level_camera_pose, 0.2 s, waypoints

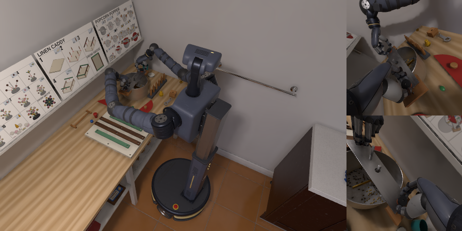R -190 1092 1459, 1 100 0, -100 1 1, 28, tips 17 24 125, 24 66 126, 6 68 125, -10 40 66, -21 39 60. L -290 1091 1223, 0 100 1, -52 1 -85, 19, tips 19 -29 124, 24 -64 126, 5 -63 125, -10 -43 56, -22 -41 51. Base. Camera 2090, 5 75 66, 100 -7 0
R452773615501600500400501501028t500500500i500500500m500500500r500500500l500500500 L428773556500600501448501415019t500500500i500500500m500500500r500500500l500500500 B500500500

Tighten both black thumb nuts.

R452773615499600500401499488025t498499500i500495500m500495500 L428773555500600500446501416004t487473489i497518493m501513494l501501501
